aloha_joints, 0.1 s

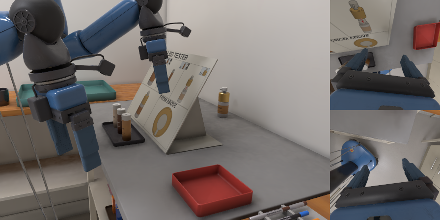R joints -5 -8 120 4 -103 131, 407 -172 136, 15 8 -98, 81 -58 8, 94. L joints -8 7 115 -2 -111 -157, 488 166 194, 18 0 -98, 27 -96 5, 94. Torso joints 830. Base. Camera 643 -581 351, -18 94 -29, 98 20 2
[-0.135, 0.120, 2.002, -0.028, -1.939, -2.742, 1.00, -0.088, -0.142, 2.101, 0.069, -1.796, 2.292, 1.00, 0.830, 0.000, 0.000, 0.000]

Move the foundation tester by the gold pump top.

[-0.086, 0.170, 2.049, -0.108, -1.960, -2.758, 1.00, -0.086, -0.151, 2.062, 0.171, -1.729, 2.230, 1.00, 0.830, 0.000, 0.000, -0.001]
